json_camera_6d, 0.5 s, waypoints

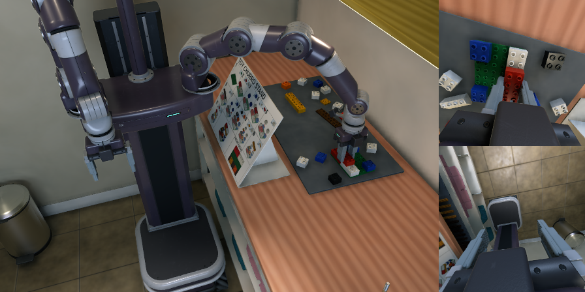R -298 69 1083, 6 75 66, -96 22 -17, 94. L 436 33 1316, 6 75 66, -95 25 -20, 30. Base. Camera 975, -6 -75 -66
{"right": {"position": [-0.298, 0.069, 1.083], "rotation": [0.273, 0.627, -0.729, -0.960, 0.223, -0.168], "gripper": 0.094}, "left": {"position": [0.436, 0.033, 1.316], "rotation": [0.320, 0.616, -0.720, -0.946, 0.254, -0.202], "gripper": 0.030}, "base": [0.000, 0.000, 0.000]}

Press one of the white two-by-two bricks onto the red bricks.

{"right": {"position": [-0.298, 0.069, 1.083], "rotation": [0.273, 0.626, -0.731, -0.960, 0.223, -0.168], "gripper": 0.094}, "left": {"position": [0.435, 0.029, 1.313], "rotation": [0.320, 0.617, -0.719, -0.946, 0.254, -0.203], "gripper": 0.043}, "base": [0.000, 0.000, 0.000]}
